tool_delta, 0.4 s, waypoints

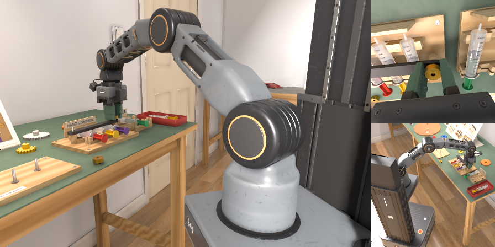R -250 192 880, 0 100 0, 42 0 91, 25. Base. Camera 259, 0 24 97, 100 -1 0

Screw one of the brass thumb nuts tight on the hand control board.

R499500500500500521515 B500500500
